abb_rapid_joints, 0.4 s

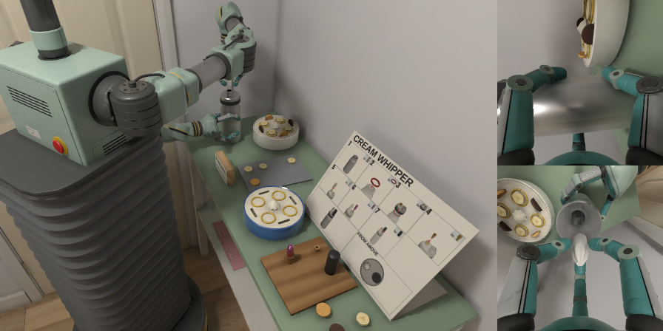R joints 92 9 -84 55 -132 118 101, 624 -63 246, 0 0 -100, 7 100 0, 30, tips 0 -23 147, 19 11 146, -20 12 146. L joints 22 4 -48 84 -31 -24 93, 597 -98 88, 86 -50 -10, -33 -40 -86, 77, tips 0 42 145, 30 -12 144, -55 -36 146. Torso joints 470. Base. Camera -393 -762 813, 67 40 -62, 52 -85 1
T_ROB_R: MoveAbsJ [91.5,8.7,-84.1,55.0,-132.0,117.8,100.8], vmax, fine, tool0;
T_ROB_R: g_MoveTo 29.7;
T_ROB_R: Set_thumb [0.0,-23.1,146.5];
T_ROB_R: Set_index [19.4,11.1,146.4];
T_ROB_R: Set_middle [-19.9,11.7,146.4];
T_ROB_L: MoveAbsJ [21.6,3.8,-48.0,84.4,-31.3,-24.4,92.5], vmax, fine, tool0;
T_ROB_L: g_MoveTo 77.4;
T_ROB_L: Set_thumb [0.0,42.3,145.5];
T_ROB_L: Set_index [30.1,-11.8,143.7];
T_ROB_L: Set_middle [-54.6,-36.3,146.2];
Set_torso [469.8];
Set_base [0.0,0.0,0.0];

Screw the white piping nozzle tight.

T_ROB_R: MoveAbsJ [94.5,9.1,-91.0,55.5,-122.9,112.1,48.4], vmax, fine, tool0;
T_ROB_R: g_MoveTo 29.6;
T_ROB_R: Set_index [19.8,11.2,146.5];
T_ROB_R: Set_middle [-19.5,11.0,146.7];
T_ROB_L: MoveAbsJ [21.4,3.7,-47.7,84.4,-31.9,-24.2,92.6], vmax, fine, tool0;
T_ROB_L: g_MoveTo 62.9;
T_ROB_L: Set_thumb [-1.0,29.8,142.8];
T_ROB_L: Set_index [2.2,-14.5,134.5];
T_ROB_L: Set_middle [-7.9,-7.9,137.2];
Set_base [0.1,0.1,0.0];
